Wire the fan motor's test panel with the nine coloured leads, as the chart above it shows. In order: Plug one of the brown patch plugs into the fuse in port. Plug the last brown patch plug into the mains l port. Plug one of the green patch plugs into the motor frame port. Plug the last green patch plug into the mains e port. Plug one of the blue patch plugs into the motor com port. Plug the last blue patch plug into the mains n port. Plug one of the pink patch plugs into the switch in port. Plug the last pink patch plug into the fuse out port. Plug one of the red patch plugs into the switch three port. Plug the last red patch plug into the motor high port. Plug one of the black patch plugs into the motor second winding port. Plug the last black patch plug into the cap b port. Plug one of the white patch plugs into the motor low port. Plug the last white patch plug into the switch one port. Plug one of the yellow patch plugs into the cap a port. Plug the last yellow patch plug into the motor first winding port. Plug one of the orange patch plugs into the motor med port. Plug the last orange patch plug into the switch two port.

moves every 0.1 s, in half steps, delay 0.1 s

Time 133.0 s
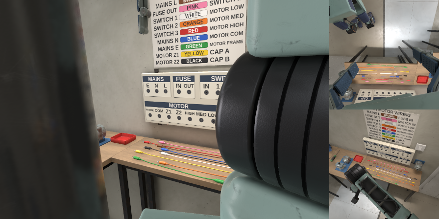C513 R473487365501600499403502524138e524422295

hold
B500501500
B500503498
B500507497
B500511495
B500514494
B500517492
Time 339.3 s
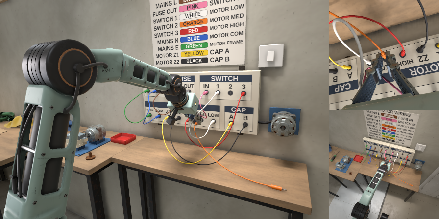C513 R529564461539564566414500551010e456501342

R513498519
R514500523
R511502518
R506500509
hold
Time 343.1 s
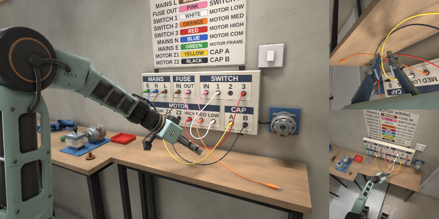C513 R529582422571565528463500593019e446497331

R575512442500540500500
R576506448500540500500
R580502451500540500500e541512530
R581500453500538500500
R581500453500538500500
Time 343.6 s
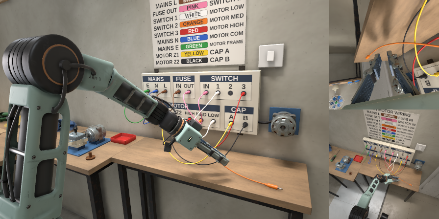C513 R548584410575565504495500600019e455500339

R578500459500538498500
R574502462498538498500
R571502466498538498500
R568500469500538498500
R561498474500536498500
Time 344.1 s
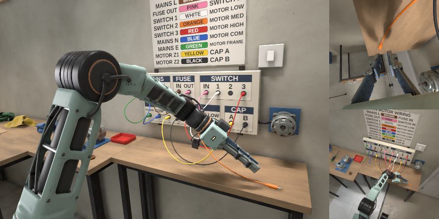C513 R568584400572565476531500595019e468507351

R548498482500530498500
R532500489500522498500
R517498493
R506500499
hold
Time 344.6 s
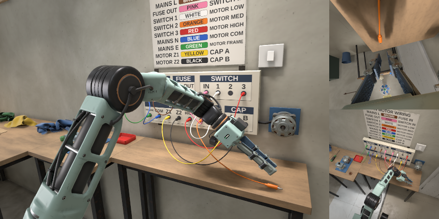C513 R575583397568565464547500588019e475512357

R500500502500500500500
hold
hold
R500518500
R500536498
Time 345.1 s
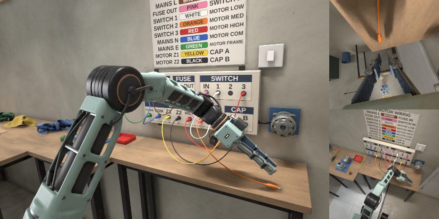C513 R575585397568565464547500588019e475512357

R500544498
R500540498
R502532500
R500528500
R500524500
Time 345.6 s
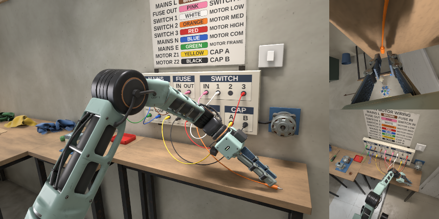C513 R576595396568564464547500588019e477515360

R500520500
R500512500
hold
hold
R500506500500500502481
hold
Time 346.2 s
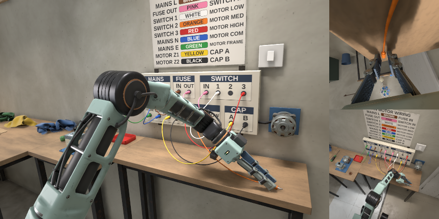C513 R576597396568564464547500588019e477515360

hold
hold
R500504502
hold
hold
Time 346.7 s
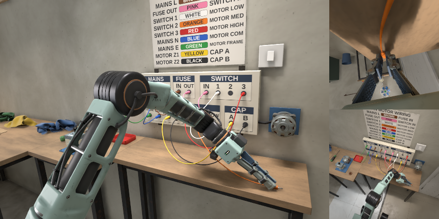C513 R575597396568564464547500588010e477515360

hold
R497480504500498500500
R495456505500494500500
R487438506500482500500
R478438508500470500500
R469442513500464498500
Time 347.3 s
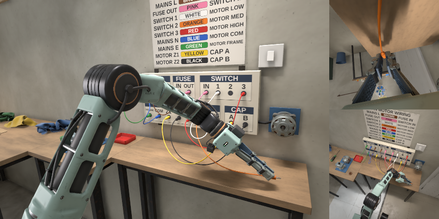C513 R573586398572564473535500594010e471509353

R467448516500462498500
R460450519500462500500
R456450521500462500500
R451448524500462500500
R451448526500462500500
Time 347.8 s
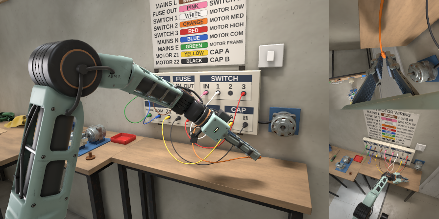C513 R562572403577563500500500600010e456500337

R454444529500462500500
R461446526500462500500
R467446525500462500500
R471446527500462500500
R478444535498462502500
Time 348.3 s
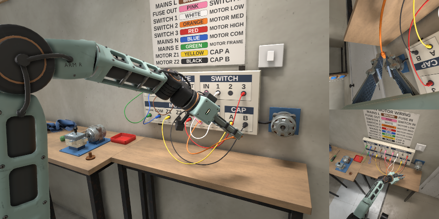C513 R551557411572563528464500593010e444497326

R481442541498462500500
R487444552500462500500
R491444561500462500500
R501448573500460500500
R512454581500460500500
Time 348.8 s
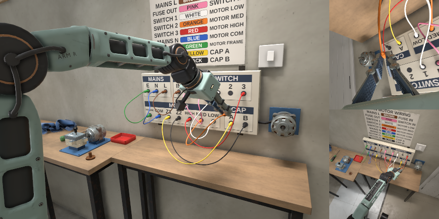C513 R548541428556564553431500573010e447497327

R526458582500462500500
R534462581500462500500
R533472565502470500500
R527480545502478498500
R514490523
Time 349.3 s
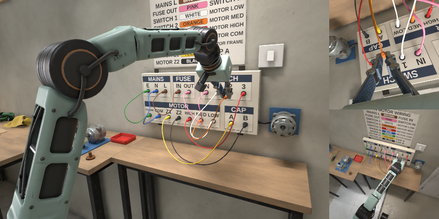C513 R556533444539565565415500552010e465502340

hold
hold
R500498498500500500500
hold
hold
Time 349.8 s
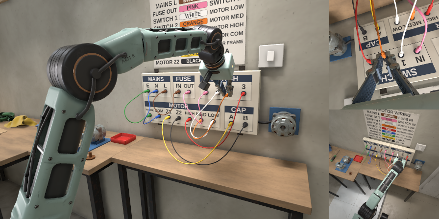C513 R556533445539564566414500551010e466503340

R506500509500496500500
R511498520
R514502523498496500500
R511500520500498500500
hold
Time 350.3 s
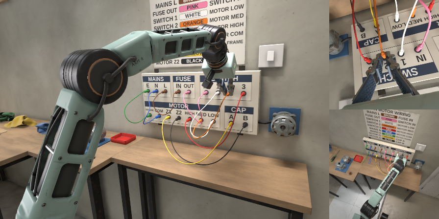C513 R559532449537565566413500549010e471505344

R503500507
hold
hold
R507500516502500498500
R514500527505500497500
R517500531
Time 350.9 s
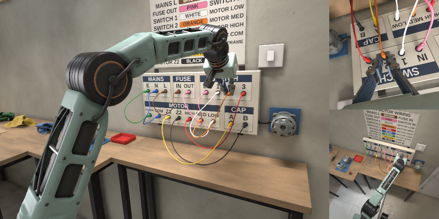C513 R560532450537565566413500549010e472506346

R518502534507500497500
R515502531
R509502520
R504502511502500498500
R500502502500500498500
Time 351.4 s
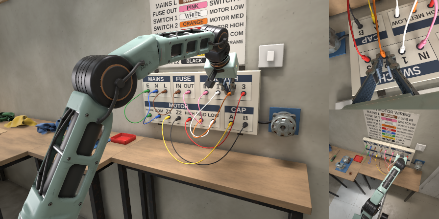C513 R561532452537564567413499549010e473507347

R498502502
R498502502
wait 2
R500502502
R500502502498498502510
R500500502498500502506
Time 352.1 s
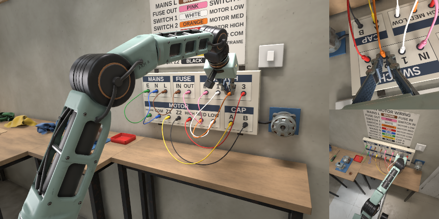C513 R561532452538564567413500549011e473507346

hold
R504502501500500500500
R503504496
R495510485
R485516471502502500500
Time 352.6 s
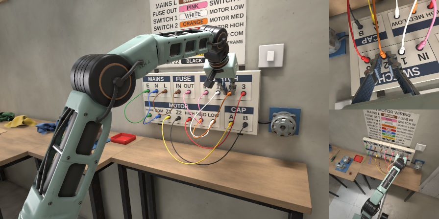C513 R560534451537565566413500549016e472506345

R480514466
R483514471
R491510482
R497502495500500500500
R500500500
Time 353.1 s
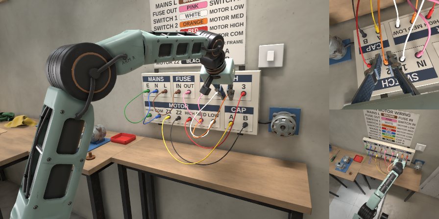C513 R556536445538564567413499550016e466502339

hold
R500500500500500500492
hold
hold
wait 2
R506500509
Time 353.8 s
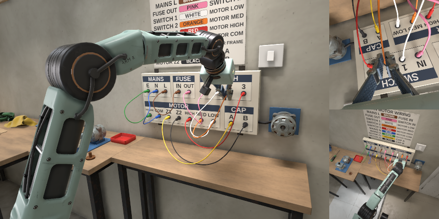C513 R556536445538564567413499550007e466502339

R511500518500500498500
R512500522502500498500
R515500529
R514502527
hold
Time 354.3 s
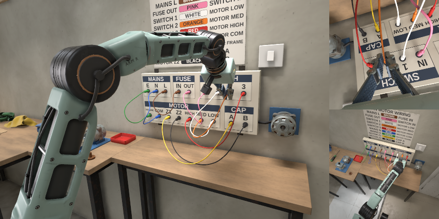C513 R557536446538564567413500550007e468504341

hold
R506502513
R500502502505500497513
R500502500
hold
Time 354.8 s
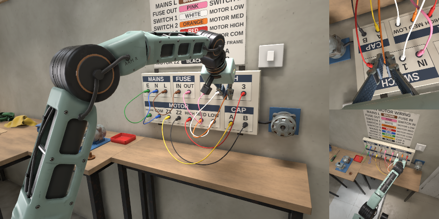C513 R557536446539563568413500549019e466503340

hold
R497496495
R491484484
R482466466
R469448448
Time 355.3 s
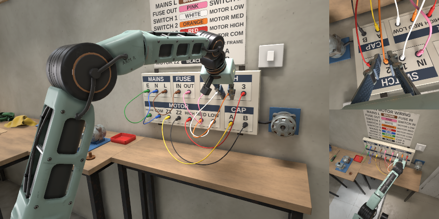C513 R556534444539563568413500550020e464501337

R456438437498502502539
R440440435493502503500
R431448433491500505500
R429454433489500506500
R430458435489500506500
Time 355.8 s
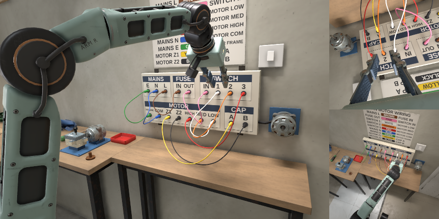C513 R541519427538566565414500550044e449497327

R444468448491500506500
R462478461
R481490480
R493496493498500502500
hold
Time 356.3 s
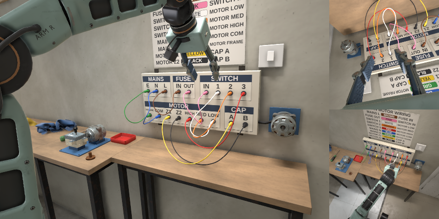C513 R530512417536570562414500550059e442496323

hold
hold
hold
hold
hold
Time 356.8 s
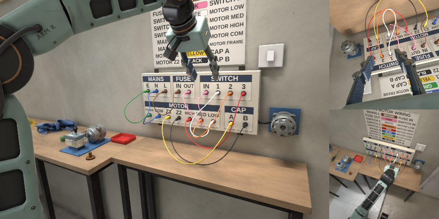C513 R530512417536571561414500550059e442496323

hold
hold
hold
hold
hold
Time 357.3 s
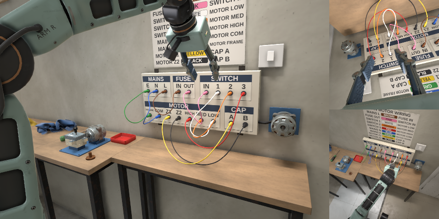C513 R530512417536571561414500550059e443496323

done
